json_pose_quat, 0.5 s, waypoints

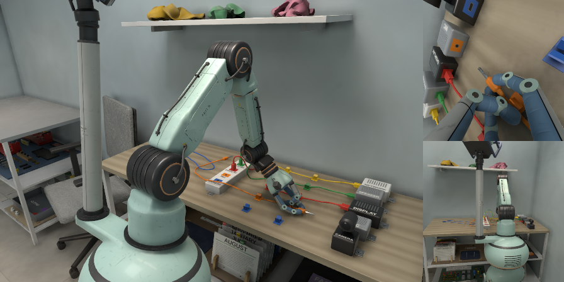R 372 -226 16, -1 -73 -69, 1 68 -73, 19, tips 0 28 100, 12 0 144, -12 0 144. Base. Camera -486 -518 622, 73 57 -37, 60 -80 -3
{"arm": {"position": [0.372, -0.226, 0.016], "rotation": [0.002, -0.009, -0.918, 0.397], "gripper": 0.019, "thumb": [0.000, 0.028, 0.100], "index": [0.012, 0.000, 0.144], "middle": [-0.012, 0.000, 0.144]}, "base": [0.000, 0.000, 0.000]}

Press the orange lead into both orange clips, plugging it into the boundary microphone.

{"arm": {"position": [0.372, -0.218, 0.006], "gripper": 0.004, "thumb": [0.000, 0.024, 0.095], "index": [-0.005, -0.001, 0.136], "middle": [0.005, -0.001, 0.136]}}
